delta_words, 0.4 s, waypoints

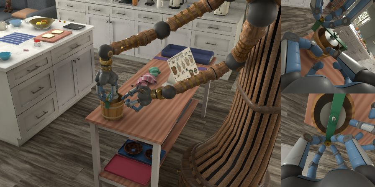R -174 885 1484, 0 100 0, 69 0 -72, 31, tips 0 -25 179, 26 0 179, -1 25 179, -25 0 179. L -80 927 1544, -92 31 24, -30 -95 8, 15, tips 0 0 179, 34 0 132, 0 -34 132, -34 0 132. Base. Camera 1714, 1 50 87, 100 -2 0

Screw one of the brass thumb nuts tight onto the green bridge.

R left 1 near 1 ccw 45 open 1t500500500i500500500m500500500r501500500 L down 1 tipaway 0 close 14t500495498i500500501m500500500r500500500 B500500500
